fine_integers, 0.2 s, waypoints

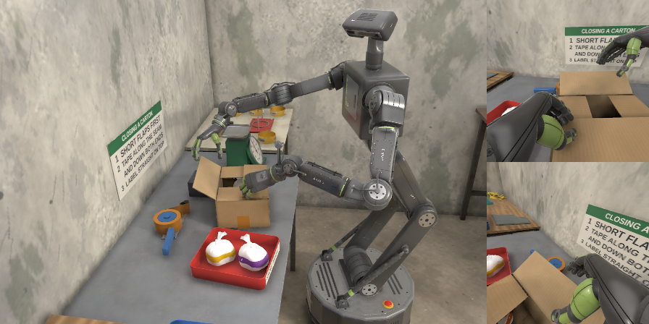R 687 34 231, -1 44 -90, 94 30 14, 80, tips 15 -1 124, 21 94 125, 4 94 125, -12 95 122, -28 96 107. L 528 191 165, 22 -57 -79, -97 -21 -11, 14, tips 15 -33 124, 21 -61 126, 4 -61 125, -13 -61 122, -28 -64 109. Base. Camera 569 1551 959, -1 -89 -45, -100 4 -5
68726,3443,23140,-16310,-23001,-5324,7969,1541,-60,12415,2078,9418,12546,398,9400,12523,-1220,9505,12163,-2801,9590,10667,52765,19117,16495,20775,-17382,8059,1376,1515,-3265,12430,2090,-6149,12559,399,-6134,12547,-1253,-6137,12180,-2776,-6368,10908,0,0,0

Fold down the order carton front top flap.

70120,3066,22621,-17826,-21348,-5773,7949,1537,-99,12451,2155,9425,12499,393,9410,12524,-1226,9494,12166,-2766,9670,10632,52587,19014,16154,20746,-17325,8020,1445,1544,-3206,12480,2104,-6126,12573,397,-6117,12547,-1267,-6080,12194,-2771,-6419,10909,-3,10,2
